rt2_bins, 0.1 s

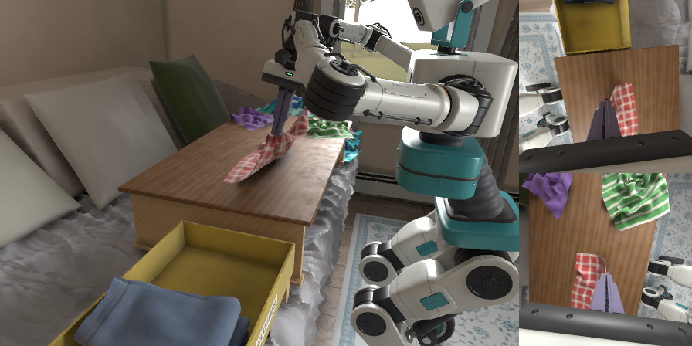R 449 -162 917, 19 -1 -98, -98 0 -19, 2. L 449 182 920, 20 -1 -98, 98 2 20, 2. Base. Camera 193 1060 1184, 30 -87 -39, -94 -33 2

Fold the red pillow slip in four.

0 127 128 139 128 127 128 255 122 128 138 129 127 128 247 128 128 128
